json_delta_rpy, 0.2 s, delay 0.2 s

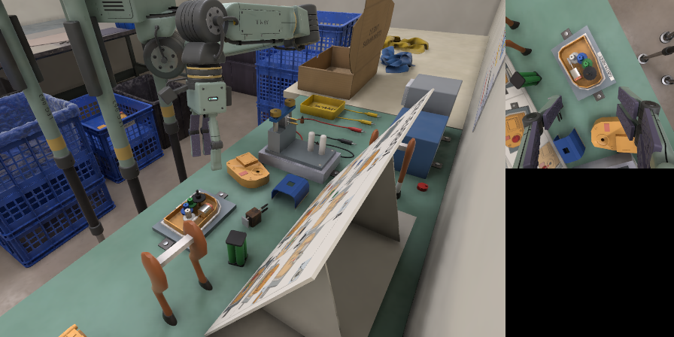R 447 -301 117, 2 -24 -97, -65 74 -19, 79. Base. Camera 675 -786 461, -22 78 -58, 97 25 -3

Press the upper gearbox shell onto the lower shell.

{"arm": {"position": {"x": 4.2, "y": 8.7, "z": 1.9}, "rotation": {"roll": 1.3, "pitch": -1.7, "yaw": -7.7}, "grip": 0.68}}
